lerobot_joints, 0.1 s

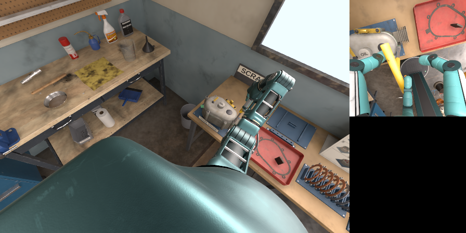R joints -6 46 70 20 -86 140, 649 77 287, 2 -11 -99, -68 -73 7, 63, tips 0 -53 152, 29 17 150, -28 16 150. Torso joints 829. Base. Camera 75 47 889, 36 37 -86, 72 -69 0
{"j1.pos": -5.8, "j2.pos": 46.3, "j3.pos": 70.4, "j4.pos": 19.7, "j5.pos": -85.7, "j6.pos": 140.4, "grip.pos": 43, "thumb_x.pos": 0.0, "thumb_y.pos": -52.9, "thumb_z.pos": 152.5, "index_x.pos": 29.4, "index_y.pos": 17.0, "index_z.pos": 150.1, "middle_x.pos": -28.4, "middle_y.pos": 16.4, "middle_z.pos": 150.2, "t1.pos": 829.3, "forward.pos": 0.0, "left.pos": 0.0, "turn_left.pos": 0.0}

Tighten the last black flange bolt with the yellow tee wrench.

{"j1.pos": -7.8, "j2.pos": 44.9, "j3.pos": 73.1, "j4.pos": 9.0, "j5.pos": -82.2, "j6.pos": 156.9, "grip.pos": 34, "thumb_x.pos": 0.0, "thumb_y.pos": -41.5, "thumb_z.pos": 151.5, "index_x.pos": 29.2, "index_y.pos": 16.7, "index_z.pos": 150.2, "middle_x.pos": -26.9, "middle_y.pos": 15.9, "middle_z.pos": 150.2, "t1.pos": 829.1, "forward.pos": -0.1, "left.pos": 0.0, "turn_left.pos": 0.0}
